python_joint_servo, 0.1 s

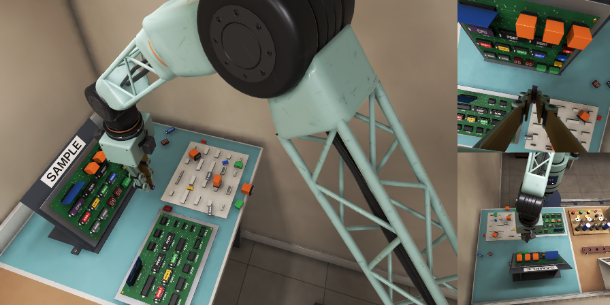R joints 20 38 95 -1 46 -22, 797 -278 109, 1 -2 -100, 6 -100 2, 13. Torso joints 28. Camera 388 162 907, 20 -60 -77, -95 -31 -1
arm.servo_j([0.343, 0.669, 1.660, -0.019, 0.797, -0.389])
arm.gripper.move(0.013)
torso.move(0.028)

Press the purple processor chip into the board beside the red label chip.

arm.servo_j([0.302, 0.632, 1.740, -0.003, 0.767, -0.060])
arm.gripper.move(0.009)
